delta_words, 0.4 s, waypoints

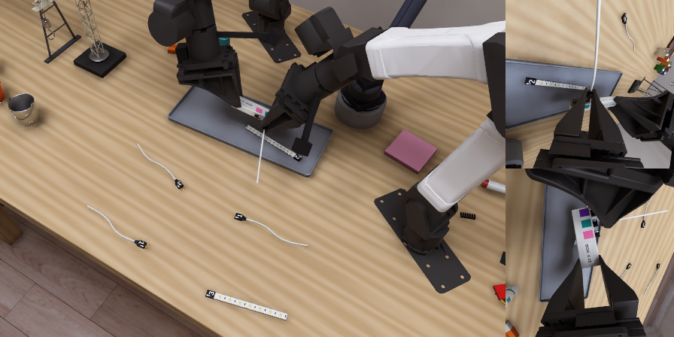R -13 646 626, 17 93 -33, -8 -32 -94, 31. L 39 662 570, -57 79 21, -75 -61 25, 11. Camera 741, 2 81 58, 100 -2 0

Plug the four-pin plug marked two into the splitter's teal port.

R right 0 tipaway 0 close 10 L right 0 tipaway 1 cw 1 tipleft 2 close 10
